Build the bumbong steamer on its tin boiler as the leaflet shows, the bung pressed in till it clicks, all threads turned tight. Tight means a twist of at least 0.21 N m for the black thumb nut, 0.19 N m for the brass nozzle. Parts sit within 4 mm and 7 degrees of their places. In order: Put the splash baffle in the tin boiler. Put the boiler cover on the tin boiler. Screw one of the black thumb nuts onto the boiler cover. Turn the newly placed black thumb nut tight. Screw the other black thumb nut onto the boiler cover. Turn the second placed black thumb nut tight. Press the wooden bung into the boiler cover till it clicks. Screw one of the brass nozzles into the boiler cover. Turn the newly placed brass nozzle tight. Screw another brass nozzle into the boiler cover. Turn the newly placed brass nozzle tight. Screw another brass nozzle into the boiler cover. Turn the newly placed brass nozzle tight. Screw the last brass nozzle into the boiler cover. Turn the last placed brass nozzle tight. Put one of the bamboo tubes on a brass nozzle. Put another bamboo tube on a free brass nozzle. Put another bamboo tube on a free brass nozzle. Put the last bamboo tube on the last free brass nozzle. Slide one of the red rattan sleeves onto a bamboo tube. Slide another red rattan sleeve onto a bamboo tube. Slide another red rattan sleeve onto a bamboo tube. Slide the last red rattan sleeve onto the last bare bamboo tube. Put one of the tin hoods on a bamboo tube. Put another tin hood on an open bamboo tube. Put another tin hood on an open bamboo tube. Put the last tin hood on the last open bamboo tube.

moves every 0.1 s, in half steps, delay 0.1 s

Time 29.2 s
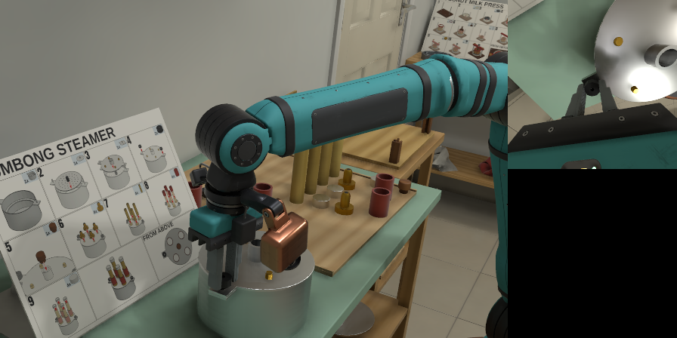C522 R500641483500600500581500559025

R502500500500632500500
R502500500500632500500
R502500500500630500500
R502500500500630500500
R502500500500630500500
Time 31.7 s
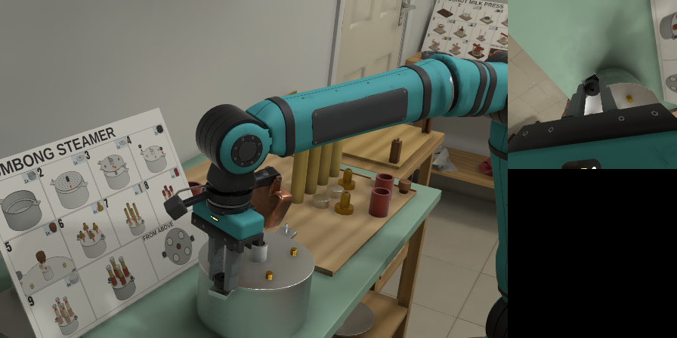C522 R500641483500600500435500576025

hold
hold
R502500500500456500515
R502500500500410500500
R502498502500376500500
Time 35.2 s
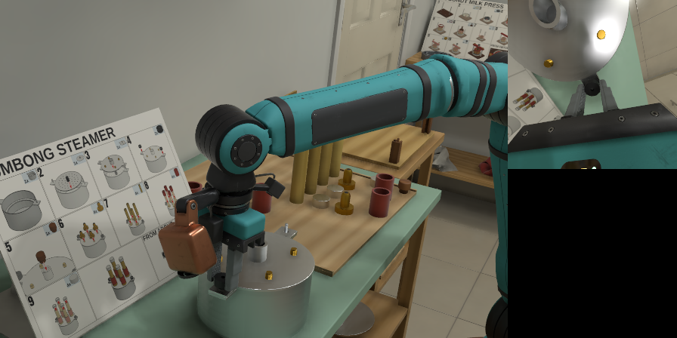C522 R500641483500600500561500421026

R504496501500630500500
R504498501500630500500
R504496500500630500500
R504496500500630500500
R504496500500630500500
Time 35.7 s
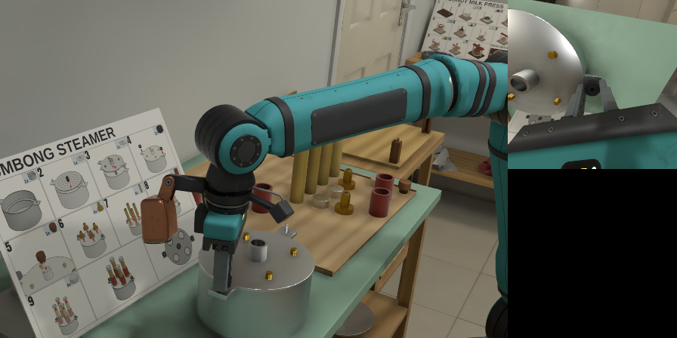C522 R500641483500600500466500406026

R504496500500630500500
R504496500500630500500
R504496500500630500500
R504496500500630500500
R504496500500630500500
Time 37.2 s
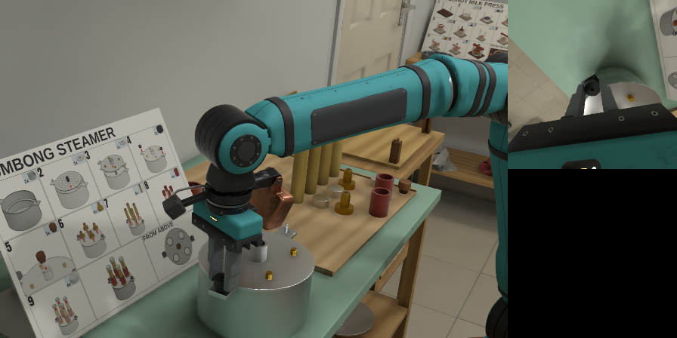C522 R500641483500600500436500576026

R502496500500408500500
R502498500500374500500
R504498501500368502500
R504498501500368502500
R504496501500368502500
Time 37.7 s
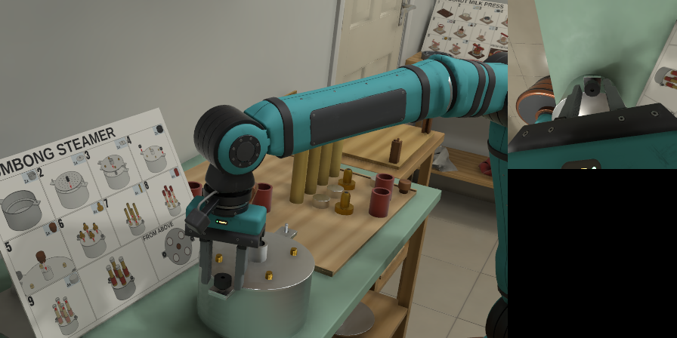C522 R500641483500600500400500503040

R502496500500368500500
R502496500500368500500
R502496500500368500500
R502496502500368500500
R502496502498368500500
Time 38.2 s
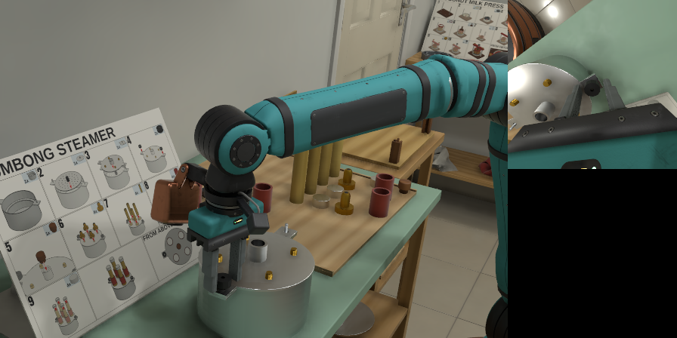C522 R500641483500600501445501416040

R502498502498368500500
R504498501498368500500
R504498500500368502500
R504496500500368502500
R502496500500368500500
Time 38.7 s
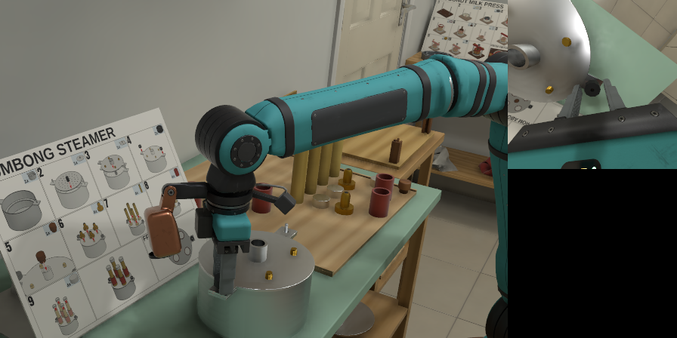C522 R500641483500600500543501410040

R502496502500368500500
R502498502498368498500
R502496502498368500500
R502496500500370500500
R502496500500372500500
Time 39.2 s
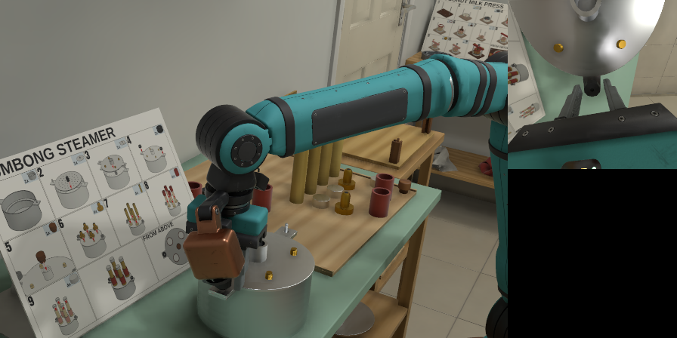C522 R500641483500600500599500489040

R502498500500400500460
R502498502500480500500
R502498502500564500500
R502496502500618500500
R502496502500632500500
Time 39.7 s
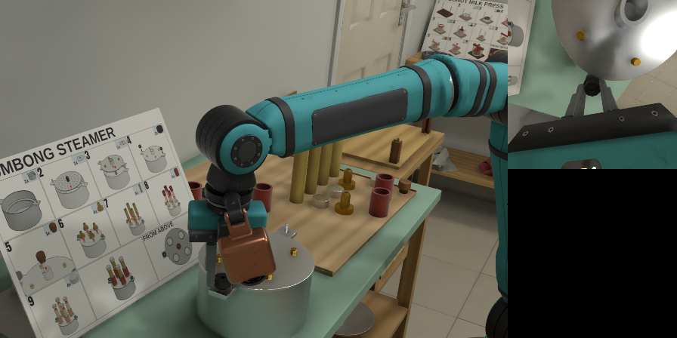C522 R500641483500600500600500494026

R502496502500634500500
R504496501500632500500
R504496500500632500500
R504496500500632500500
R504496500500632500500
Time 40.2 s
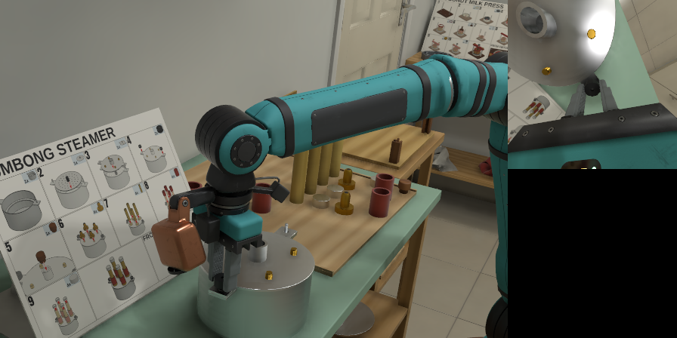C522 R500641483500600500547500412026

R504496501500632500500
R504496501500632500500
R504496501500632500500
R502496500500632500500
R502496500500632500500
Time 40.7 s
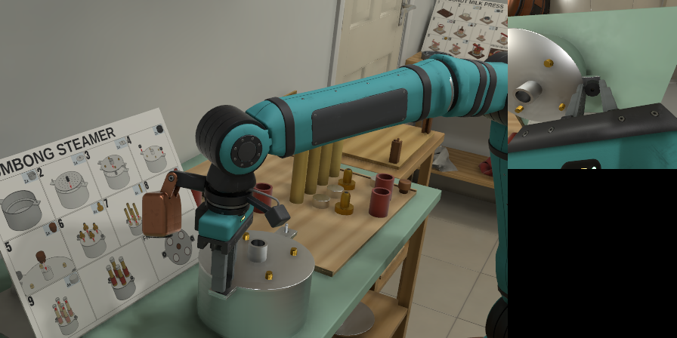C522 R500641483500600500450500414025

R502496502502632500500
R502496502502632500500
R502496502500632500500
R502496502500632500500
R502496502500632500500
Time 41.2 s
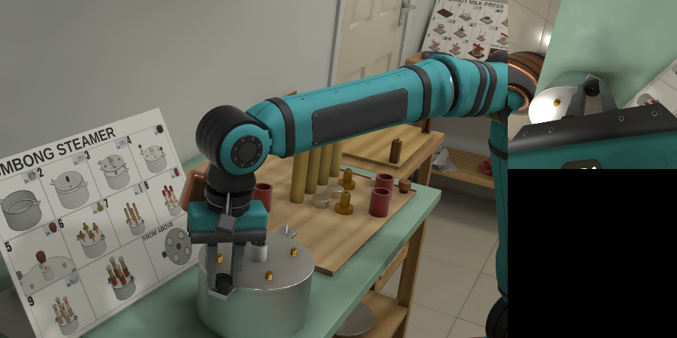C522 R500641483500600500400500498025

R504496501500632500500
R504496501500628500500
R504496501500606500500
R504496501500564500500
hold
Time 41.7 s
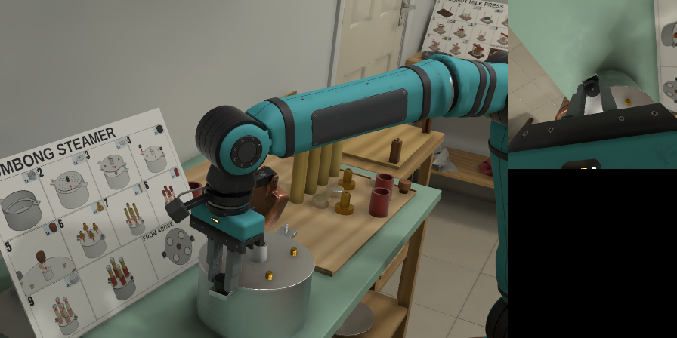C522 R500642483500600500434500575025

hold
R502496502500500500500
hold
R502496502500480500515
R504496501500436500500
R504496501500396500500
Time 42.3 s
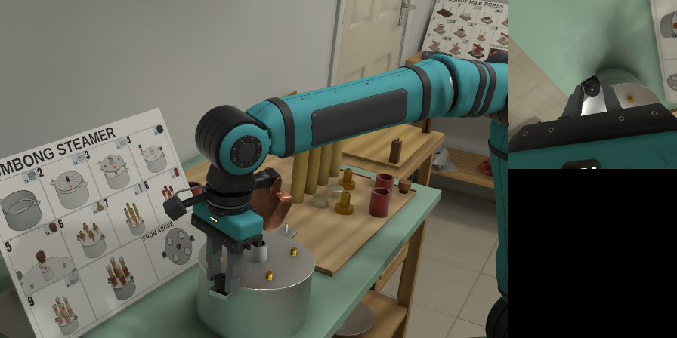C522 R500641483500600500426500568040

R504498500500372500500
R502498500500368500500
R502498500500368500500
R502496502500368502500
R502496502500368502500
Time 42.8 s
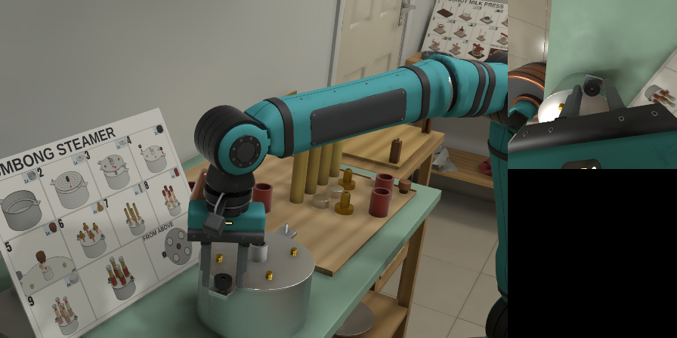C522 R500642483501600500403501475040

R502496502500368502500
R502498500500368500500
R502498500500368500500
R504496500500368500500
R504496501500368500500
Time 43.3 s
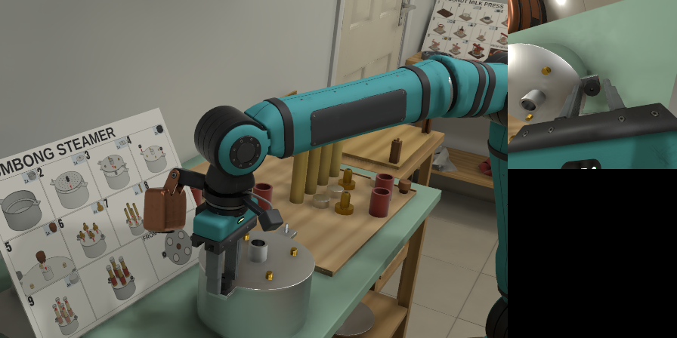C522 R500642483500600500471501404040

R504496501498368500500
R502498502498368500500
R502496502498368500500
R502496500500368500500
R502496500500368500500
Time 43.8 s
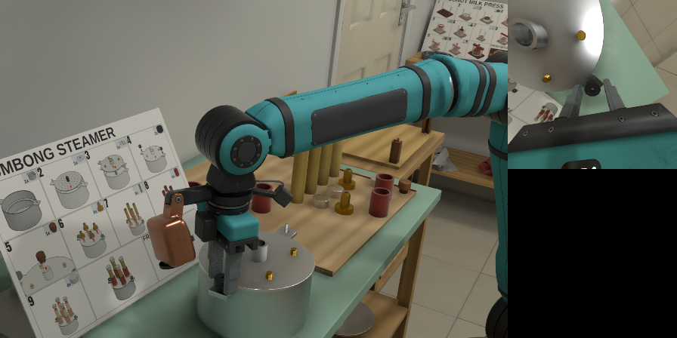C522 R500641483500600500566500425040

R502498500500368500500
R502498502498368500500
R502496502498368500500
R502496502500370500500
R502496500500418500460
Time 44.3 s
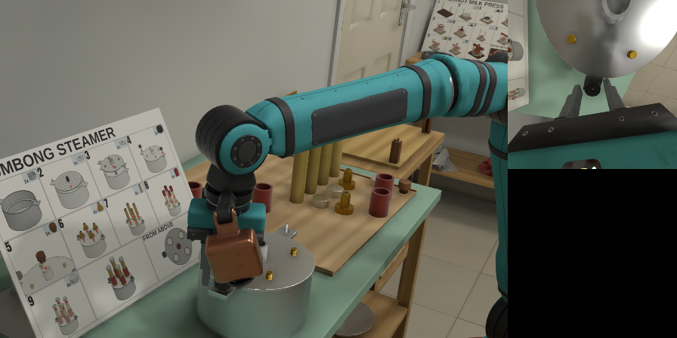C522 R500641483500600500599500517040

R502498500500504500500
R502498500500584500500
R502498500500624500500
R502498500500632500500
R502498500500634500500
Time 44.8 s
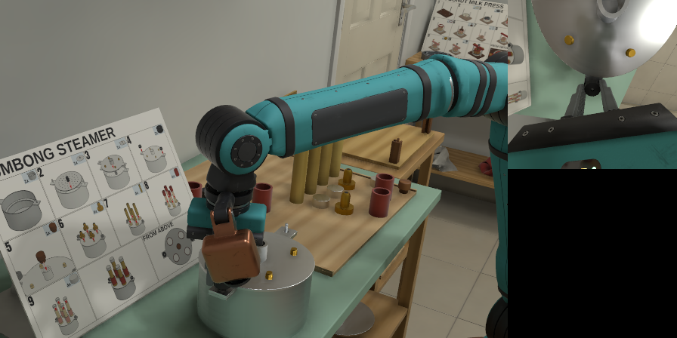C522 R500641483500600500596500472027

R502498500500632500500
R502498500500632500500
R502498500500632500500
R502498500500634500500
R502498500500634500500
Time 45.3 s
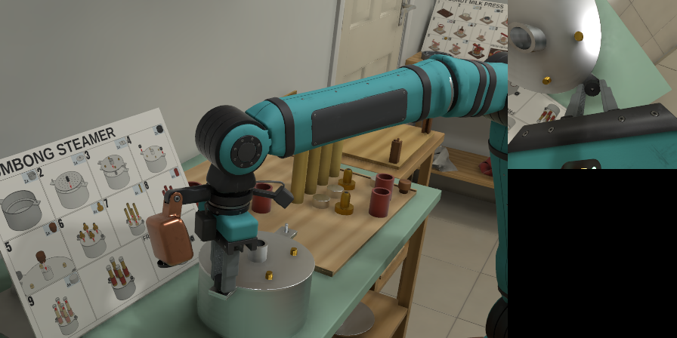C522 R500641483500600500527500404027

R502498500500632502500
R502498500500632502500
R502498502500632502500
R502498502500632500500
R502498502500632500500
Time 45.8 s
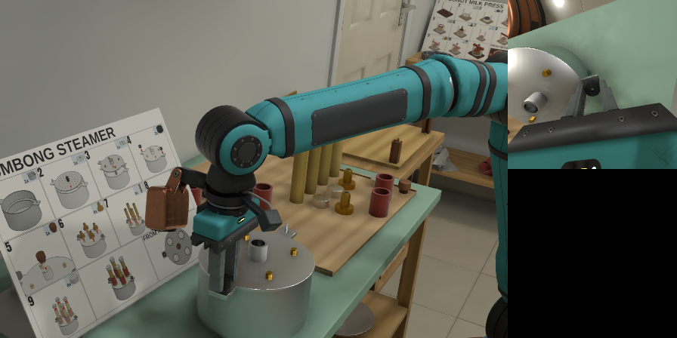C522 R500642483500600500432500427027

R502498502500632500500
R502498500500632500500
R502498500500632500500
R502498502500632500500
R502498502500632500500
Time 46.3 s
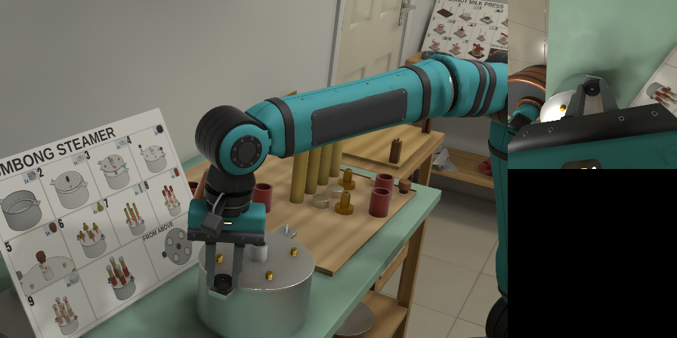C522 R500642483500600500402500520027

R502498502500632500500
R502498502500604500500
R502498502500560500500
hold
hold
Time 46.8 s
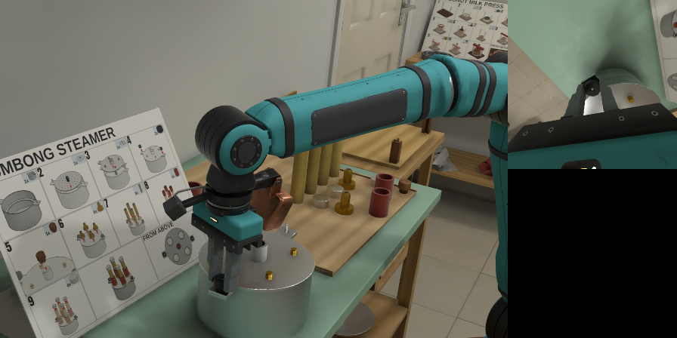C522 R500642483500600500435500576027

hold
R502498502500454500513
R502498502500410500500
R502498502500374500500
R504496500500368500500
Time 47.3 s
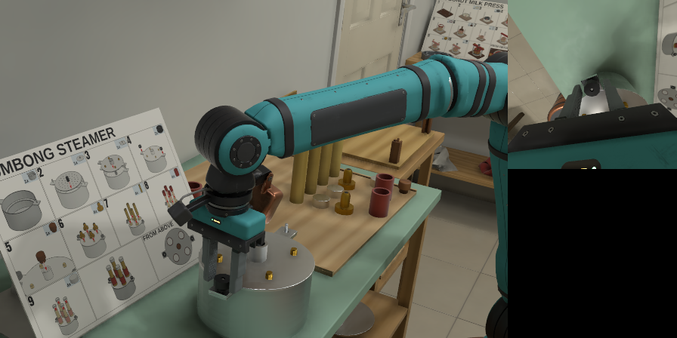C522 R500642484500600500410500543040

R504496500500366500500
R504496500500368502500
R502496500500368502500
R502496500500368502500
R502496502500368500500
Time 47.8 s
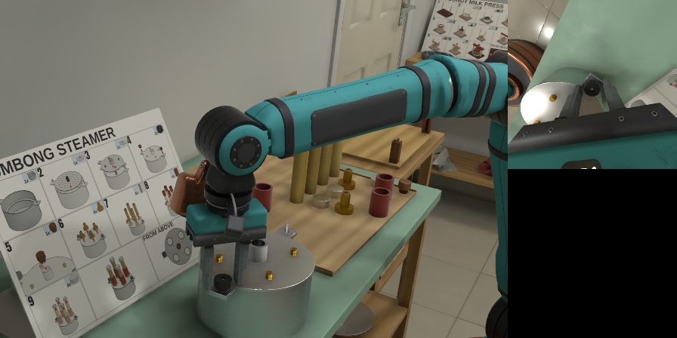C522 R500642483500600500416500445040

R504498501500368500500
R504496501500368500500
R504496500498368500500
R502496500498368500500
R502498502498368500500
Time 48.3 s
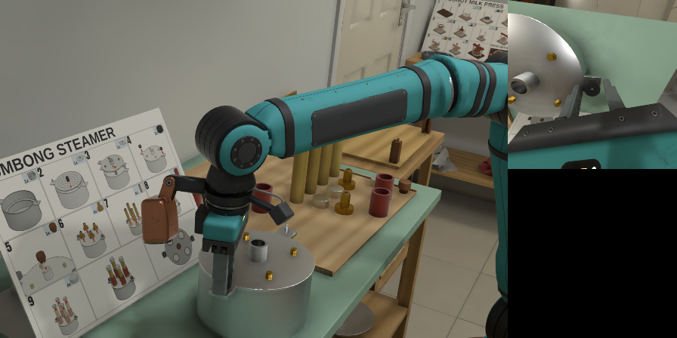C522 R500642483500600500503500400040

R502498502500368500500
R502496502500368500500
R502496500500368500500
R502496500498368500500
R502498500498368500500
